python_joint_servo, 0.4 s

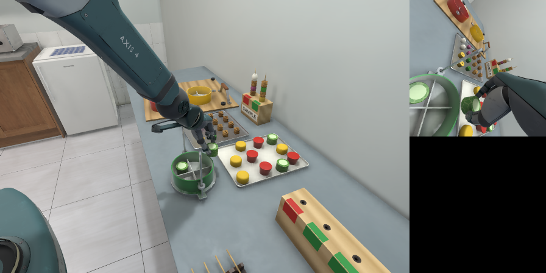R joints -4 25 121 -7 -30, 590 35 968, 16 -29 -94, 88 47 0, 20, tips 15 22 124, 15 72 125, 6 43 70. Torso joints 665. Base. Camera 212 -330 1382, 57 58 -58, 70 -71 -2
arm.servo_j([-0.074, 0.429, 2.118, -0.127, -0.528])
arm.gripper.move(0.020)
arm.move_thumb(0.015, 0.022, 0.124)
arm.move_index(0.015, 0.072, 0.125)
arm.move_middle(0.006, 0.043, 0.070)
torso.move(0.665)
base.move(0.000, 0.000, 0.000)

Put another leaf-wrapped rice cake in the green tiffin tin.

arm.servo_j([-0.059, 0.360, 2.281, -0.215, -0.527])
arm.gripper.move(0.016)
arm.move_thumb(0.015, 0.025, 0.124)
arm.move_index(0.015, 0.070, 0.124)
